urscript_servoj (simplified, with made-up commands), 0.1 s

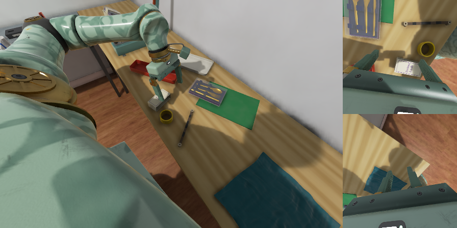R joints 136 96 -89 130 -130 139 -143, 402 -416 175, -1 0 -100, -81 -58 0, 40. L joints 76 77 -52 126 -114 96 -65, 481 288 68, 4 -32 -95, -99 -15 1, 110. Torso joints 73. Base. Camera 253 49 422, 36 37 -86, 72 -69 0
right: servoj([2.3778, 1.6724, -1.5502, 2.2692, -2.2653, 2.4295, -2.4872])
right: rq_move(163)
left: servoj([1.3329, 1.3497, -0.9046, 2.2051, -1.9871, 1.6717, -1.1275])
left: rq_move(1)
set_torso([0.073])
set_base([0.000, 0.000, 0.0000])

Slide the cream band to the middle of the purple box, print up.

right: servoj([2.3771, 1.6710, -1.5508, 2.2688, -2.2666, 2.4293, -2.4866])
left: servoj([1.2115, 1.5474, -0.8805, 2.2517, -1.7555, 1.4448, -1.2213])
set_base([0.000, 0.000, 0.0001])
